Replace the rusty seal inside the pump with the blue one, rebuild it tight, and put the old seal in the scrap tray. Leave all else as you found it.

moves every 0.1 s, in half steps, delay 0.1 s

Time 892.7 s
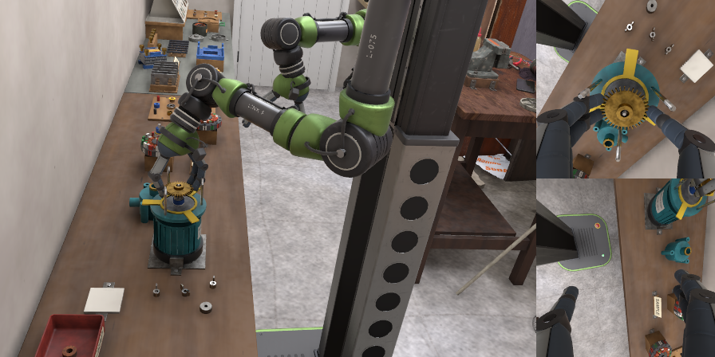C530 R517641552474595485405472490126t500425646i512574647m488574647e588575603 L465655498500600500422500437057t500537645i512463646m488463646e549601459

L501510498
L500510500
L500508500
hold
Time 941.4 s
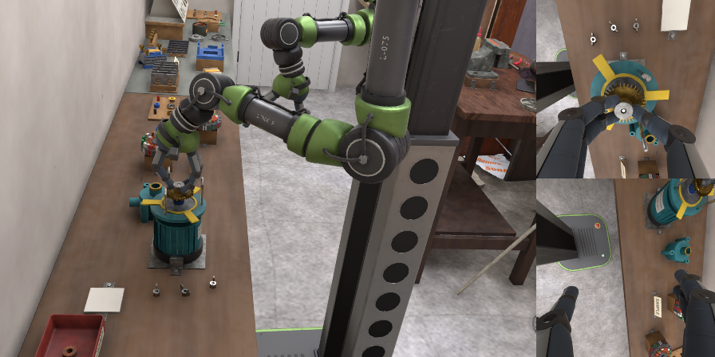C530 R517641552474595485405472490126t500425646i512574647m488574647e588575603 L465654498500600500400500504013t500515644i512484646m488487646e557600455

Lt500501500i500500501m500500501
Lt500501500i500498500m500499500
L503498495t500502499i500497499m500498499
Lt500502499i500496499m500497499
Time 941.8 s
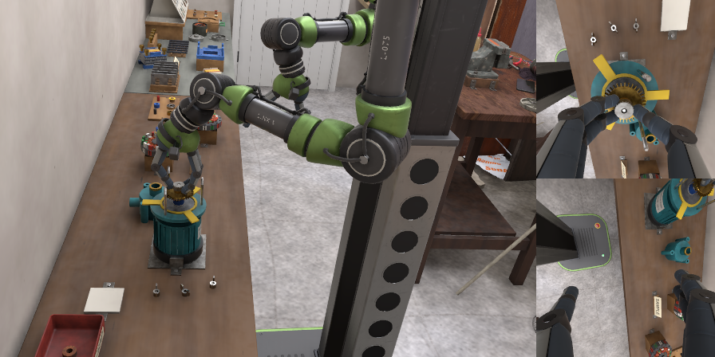C530 R517641552474595485405472490126t500425646i512574647m488574647e588575603 L465654498500600500400500504016t500517645i512483647m488485647e557600455

Lt500508500i500492500m500490500
Lt500514501i500489501m500484500
Lt500511501m500488500
Lt500505500i500495500m500490500
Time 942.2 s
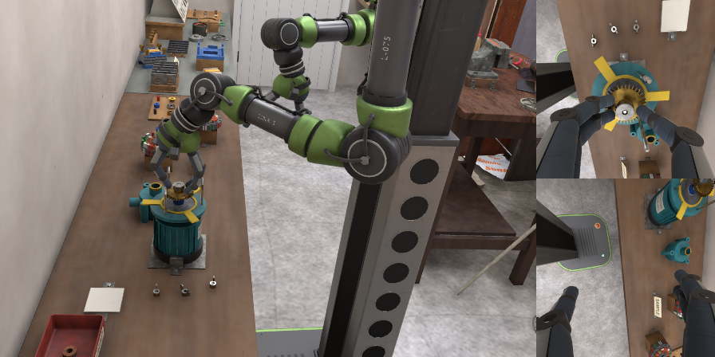C530 R517641552474595485405472490126t500425646i512574647m488574647e588575603 L465654498500600500400500505032t500526645i512475647m488478646e558600455

Lt500501500m500491501
L506490499m500490501
L506472499m500490501
L506458499m500489501
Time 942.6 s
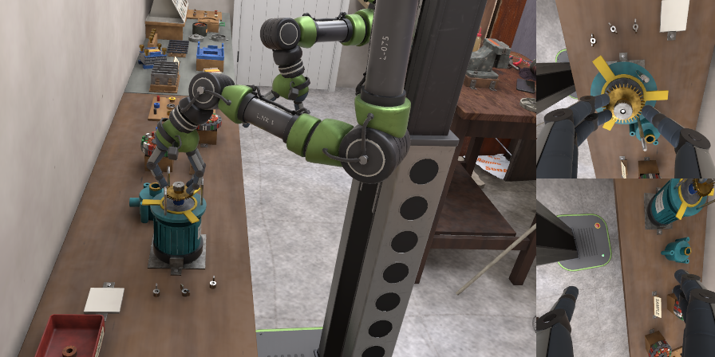C530 R517641552474595485405472490126t500425646i512574647m488574647e588575603 L464653498500600500400500505042t500531645i512470647m488474646e557600455

L504450498
L495452511500496500500m500497500
L482456532500488500500m500504500
L467468557500482500500m500505500
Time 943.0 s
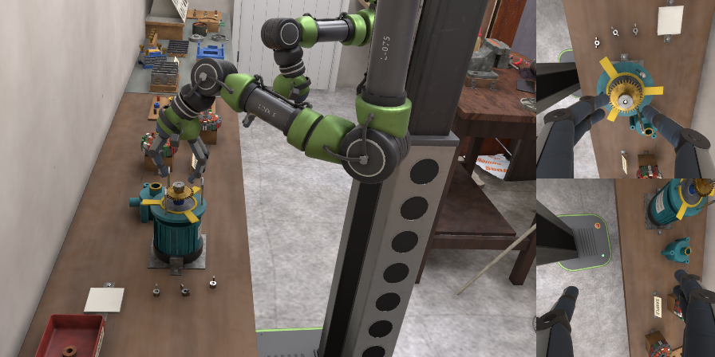C530 R517641552474595485405472490126t500425646i512574647m488574647e588575603 L465645498500600500400500504047t500531645i512470647m488465647e557600455

L455484581500478500500
L447494595500476500500
L445498601500476500500
L445502601500474500500m500501500
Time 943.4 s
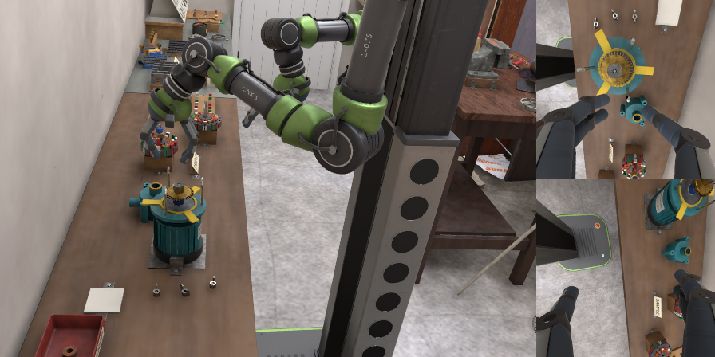C530 R517641552474595485405472490126t500425646i512574647m488574647e588575603 L458641511500600500400500491045t500531645i512470647m488469647e544601463

L446510599502474501500
L453532590502472501500
L462558574502470501500
L474584550500470500500
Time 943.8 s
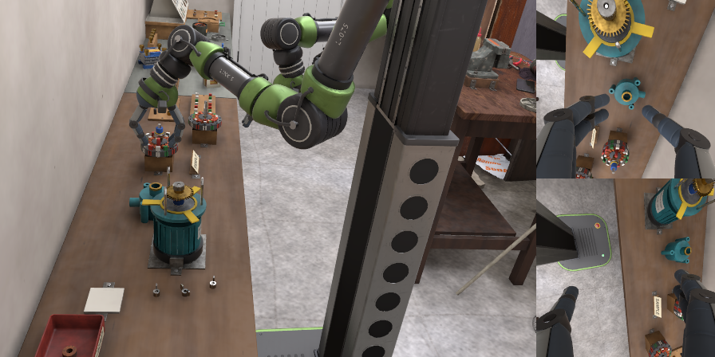C530 R517641552474595485405472490126t500425646i512574647m488574647e588575603 L449643527500600500403500477044t500531645i512470647m488470647e529597477

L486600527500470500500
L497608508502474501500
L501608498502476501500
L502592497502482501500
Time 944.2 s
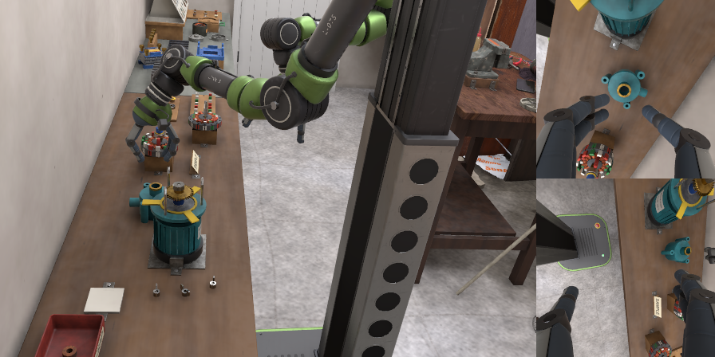C530 R517641552474595485405472490126t500425646i512574647m488574647e588575603 L444661537501600499410500457044t500531645i512470647m488470647e522593486

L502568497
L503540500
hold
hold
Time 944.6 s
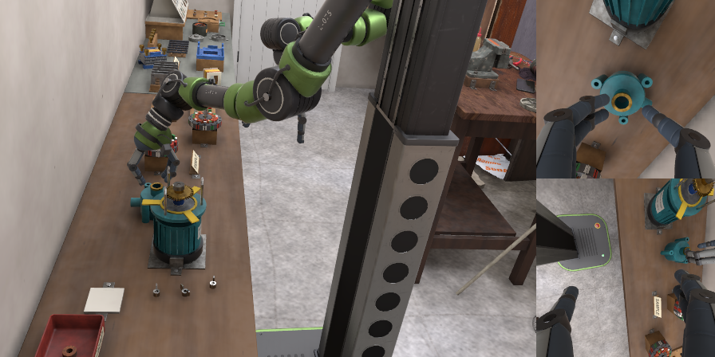C530 R517641552474595485405472490126t500425646i512574647m488574647e588575603 L444675536501600500413500450044t500531645i512470647m488470647e518591489

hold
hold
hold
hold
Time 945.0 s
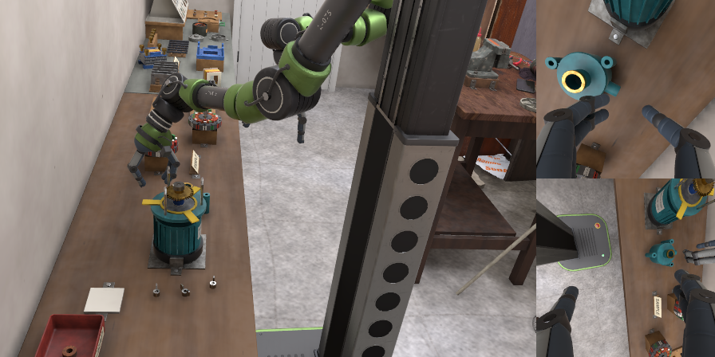C530 R517641552474595485405472490126t500425646i512574647m488574647e588575603 L444675536500600500413500450044t500531645i512470647m488470647e518591489

L526498501
L553498506
L570500508
L575500509
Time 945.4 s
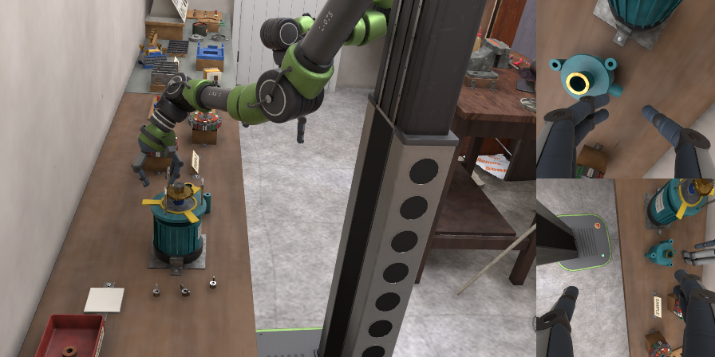C530 R517641552474595485405472490126t500425646i512574647m488574647e588575603 L448675537500600500413500450044t500531645i512470647m488470647e521592488

L575500509
L571498511
L547498507500500500500
L523500502
